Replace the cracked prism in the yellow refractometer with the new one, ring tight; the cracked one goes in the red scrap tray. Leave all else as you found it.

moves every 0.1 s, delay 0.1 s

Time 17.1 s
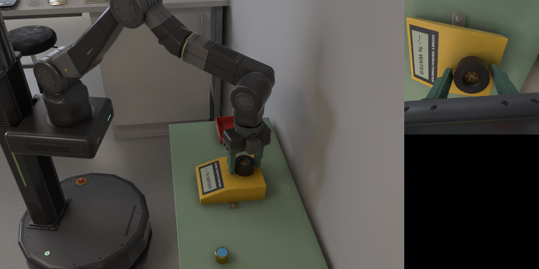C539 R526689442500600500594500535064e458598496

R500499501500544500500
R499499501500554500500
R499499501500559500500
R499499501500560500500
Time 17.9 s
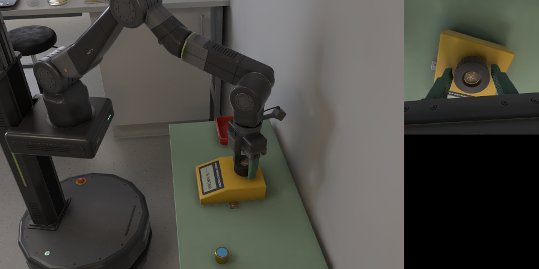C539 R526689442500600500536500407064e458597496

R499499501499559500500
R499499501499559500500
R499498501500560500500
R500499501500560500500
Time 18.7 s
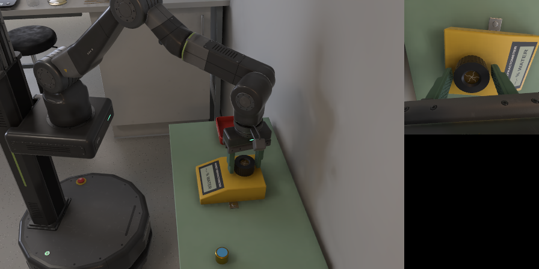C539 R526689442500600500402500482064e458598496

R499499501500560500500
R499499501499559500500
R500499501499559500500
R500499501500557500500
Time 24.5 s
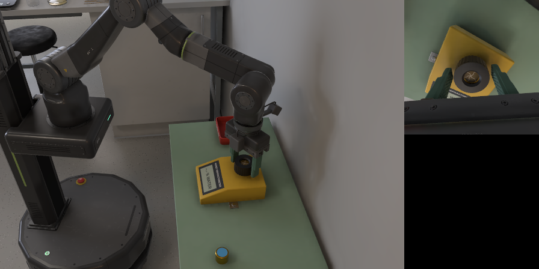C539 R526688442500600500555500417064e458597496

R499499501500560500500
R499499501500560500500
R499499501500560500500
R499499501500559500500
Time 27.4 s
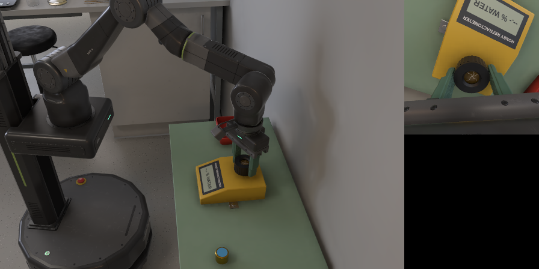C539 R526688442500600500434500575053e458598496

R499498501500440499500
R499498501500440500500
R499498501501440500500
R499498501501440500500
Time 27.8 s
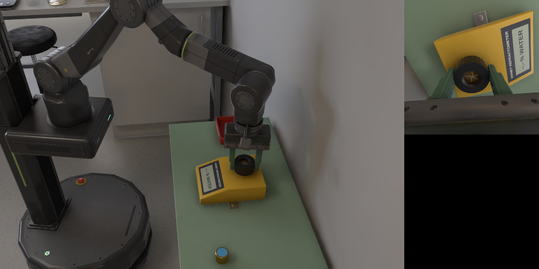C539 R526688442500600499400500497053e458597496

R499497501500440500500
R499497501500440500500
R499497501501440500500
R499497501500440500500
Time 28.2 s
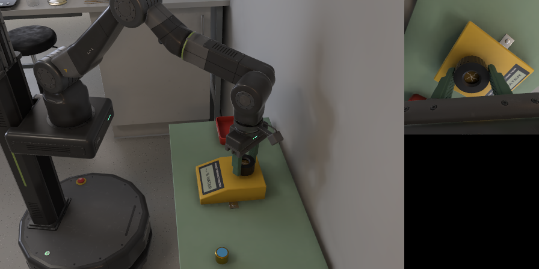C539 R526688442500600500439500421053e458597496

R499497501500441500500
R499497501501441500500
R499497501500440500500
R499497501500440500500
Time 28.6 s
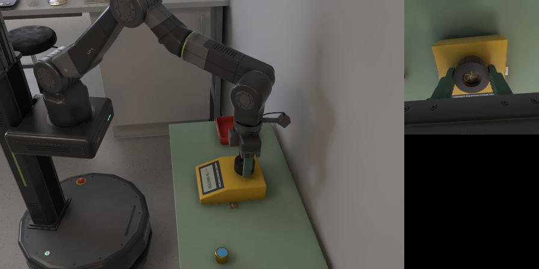C539 R526688442500600500522500402053e458597496

R499496501500440500500
R499496501500440500500
R499496501500440500500
R499496501500440500500
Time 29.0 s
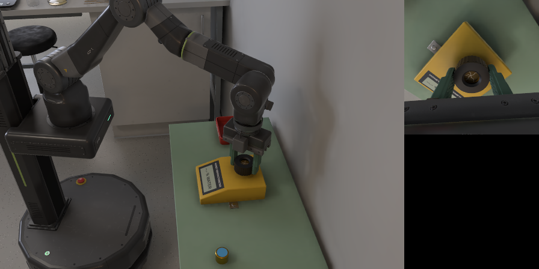C539 R526688442500600500589500455053e457597496

R499498501500447500500
R500500501500458500500
R499499501500473500500
R499499501500488500500
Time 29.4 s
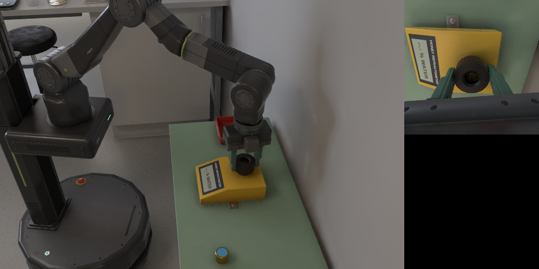C539 R526687442500600500596500529053e457597496

hold
hold
R499491501500502500500
R498482500500506500500
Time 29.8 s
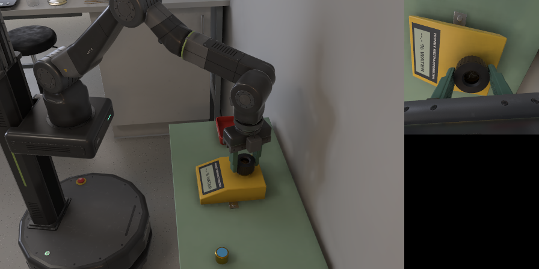C539 R526687442500600500592500539053e457597496

R495478493500515500500
R490480484500524500500
R483487472500532500500
R478495463500537500500
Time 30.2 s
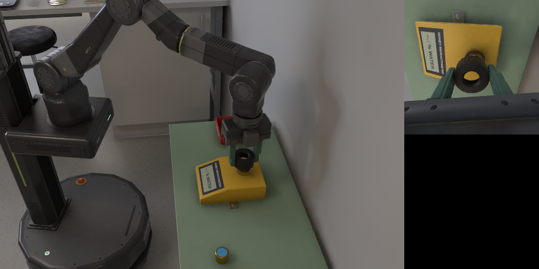C539 R525680439500600500598500519053e455595495

R475502458500540500500
R475508458499540501500
R476515460499540501500
R479523463500539500500
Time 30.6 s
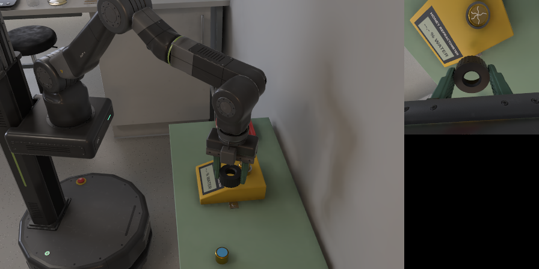C539 R515680421500600500593500463053e452598486

R483531471500537500500
R487536480499533500500
R493533490499524500500
R497525496499514500500
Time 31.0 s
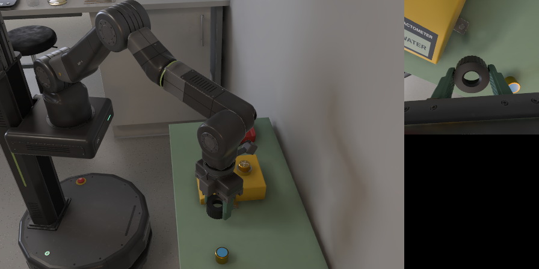C539 R507693409500600500560500420053e452605477

R499518500500506500500
R499511502
R499505501
hold
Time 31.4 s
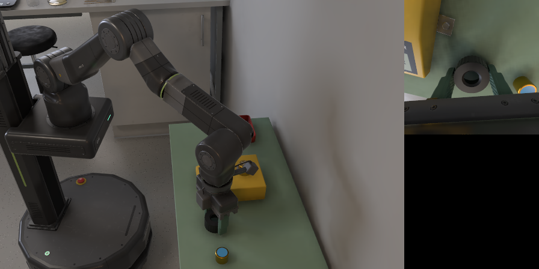C539 R507702407500600500549500413053e453609475

hold
hold
R499499502500500500513
hold
hold
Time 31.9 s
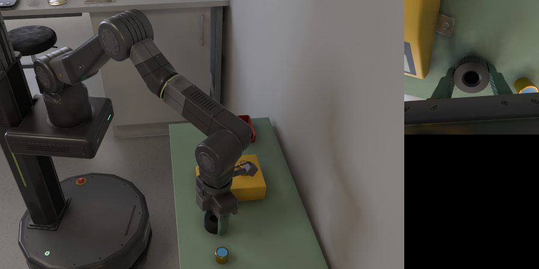C539 R507703407500600500549500413055e453609475

hold
R500493500500501500500
R499483500500503500500
R501470504499505499500
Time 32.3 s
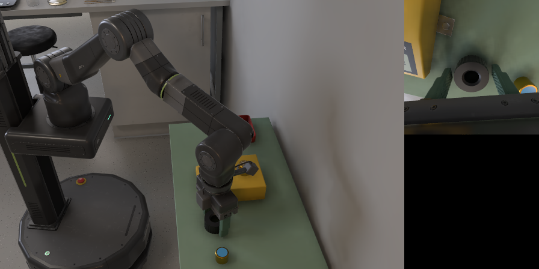C539 R507701407500600500548501412066e453609475

R503458509499508500500
R509456519500511500500
R516463532500512500500
R522474542500512500500
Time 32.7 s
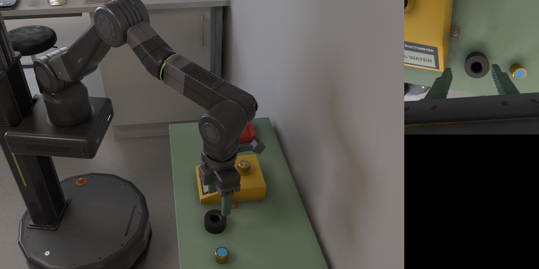C539 R510685413500600500536500407066e451602479

R525484548500512500500
R525493548500512500500
R525498548500512500500
R521505540501510500500
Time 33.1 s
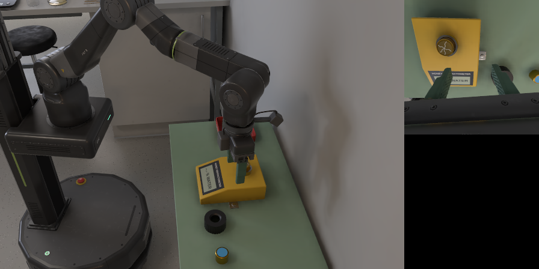C539 R521679432500600499519499402066e453596491

R514514527501507500500
R506518514500504500500
R502515506
R500509502
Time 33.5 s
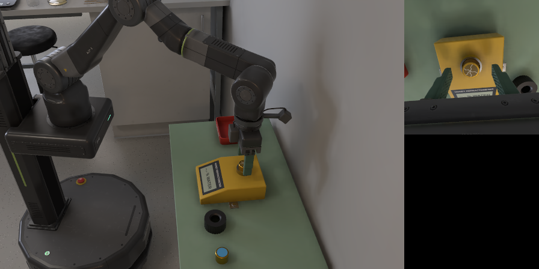C539 R526685442500600500510500401066e457596496

hold
hold
hold
R499499500500500500460
R499499501500500500460
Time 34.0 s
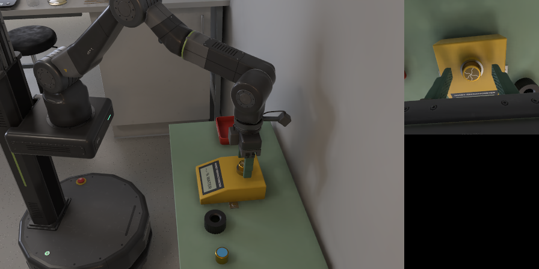C539 R526687442500600500510500401066e457597496

R499499501500500500460
hold
R499499501500500499471
hold
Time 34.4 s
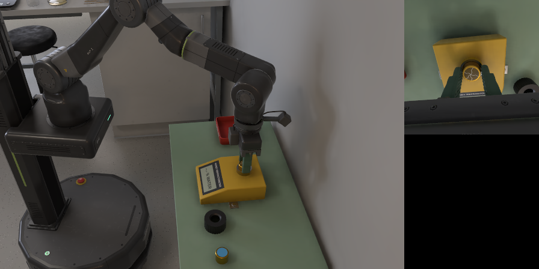C539 R526687442500600500510500401029e458597496

R499499501500500500500
hold
R499494501500500500493
R499486501500500500504
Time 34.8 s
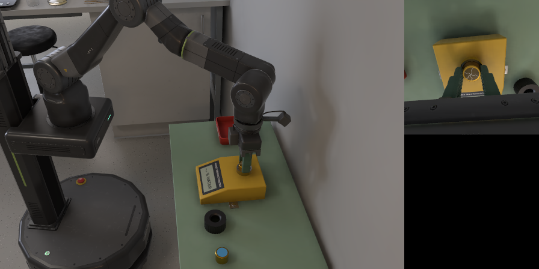C539 R526687442500600500510500401029e457597496

R499480508
R499480521
R498485537
R498491549
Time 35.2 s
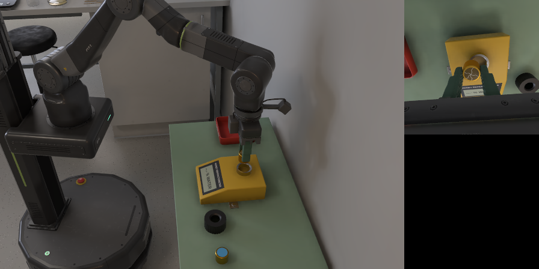C539 R526680448500600500510500401029e455594499

R497497555
R497500556
R497502556
R498504556
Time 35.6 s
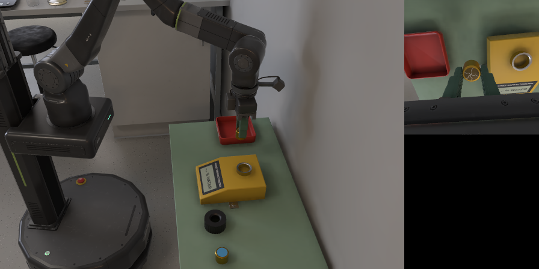C539 R526679471500600500510500401029e451585511

R498507554
R498512551
R498515540
R498517524
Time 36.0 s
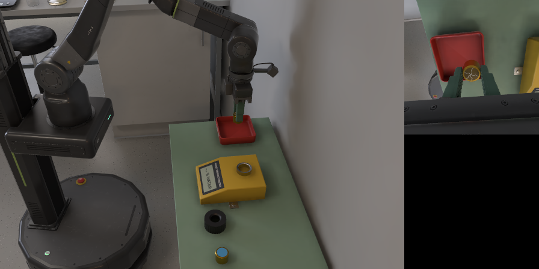C539 R525683493500600500510500401029e449581522

R498513510
R499506503
hold
hold
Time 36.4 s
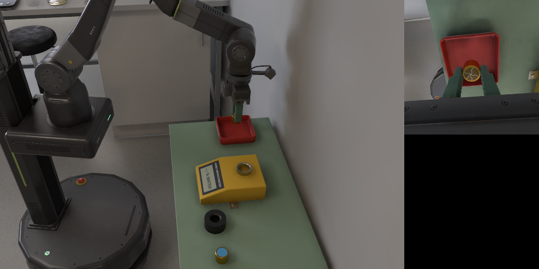C539 R525688497500600500510500401029e450582524

hold
hold
hold
R499499499
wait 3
R499508500
R499516500
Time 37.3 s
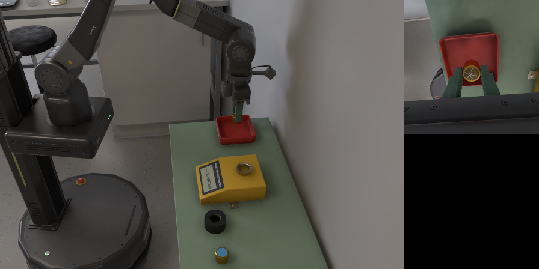C539 R525688497500600500510500401029e450582524

R499520500
R499518500
R499515500
R499510501
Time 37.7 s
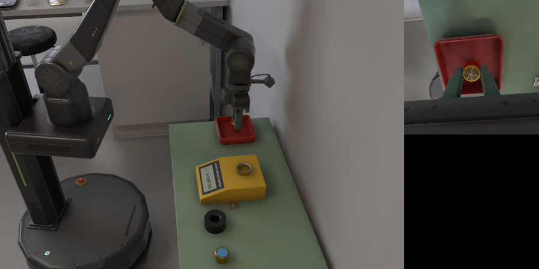C539 R525696497500600500510500401029e453585524

R499505501
hold
R499500500
hold
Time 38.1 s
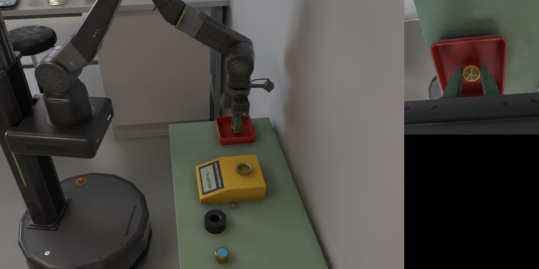C539 R525699497500600500510500401029e455586524

R499500500500500500523
hold
hold
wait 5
R499497500
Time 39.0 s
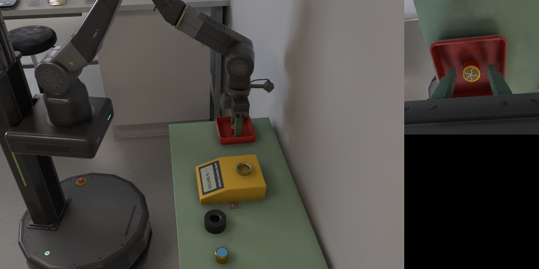C539 R525699497500600500510500401052e455586523

R499489500500501500500
R499479497500502499500
R497471486499504499500
R496468473499506499500
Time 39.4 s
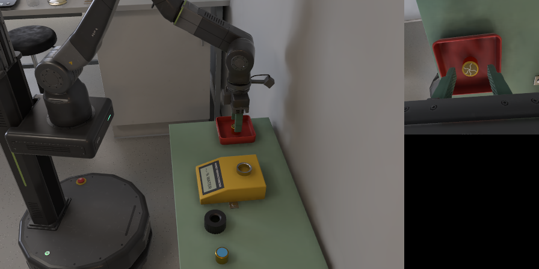C539 R525693496500600500508500400052e453584523

R495474460500509500500
R493483451500511500500
R493491446499512499500
R493495446499512499500
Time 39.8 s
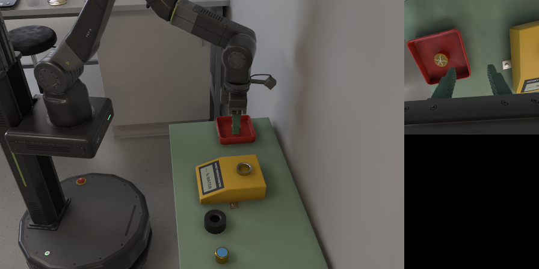C539 R523684478501600499494499400052e449582517

R492498446499513499500
R492499445499513499500
R492499445499513498500
R493499446499513498500
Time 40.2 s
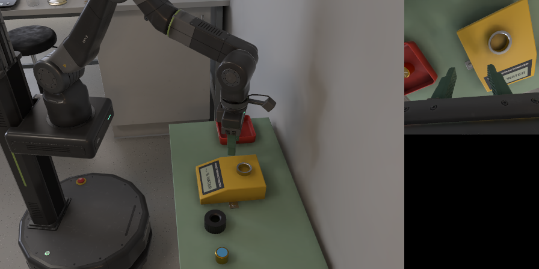C539 R520683454502600498476499403052e449585506

R493499446499514499500
R493499446499514499500
R492500446499513499500
R492500446499513498500
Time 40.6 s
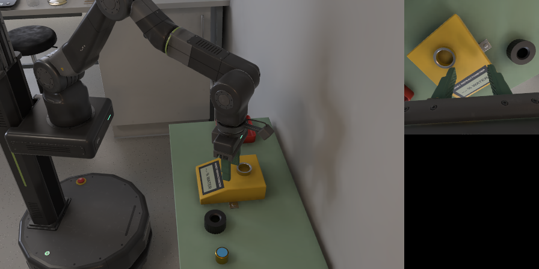C539 R517683430504600497456499410052e450592493

R492501446499513498500
R493502446499513498500
R493504447499512499500
R493506448499511499500
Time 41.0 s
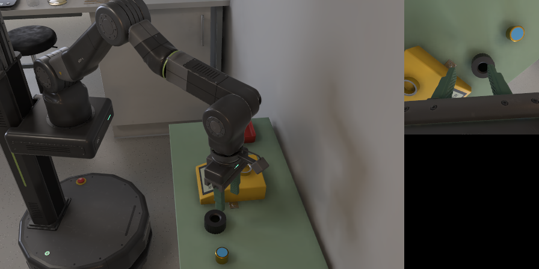C539 R513684407505600495440499420052e452602480

R493509450499509498500
R493512455499507498500
R495514469500505499500
R497514484500503500500
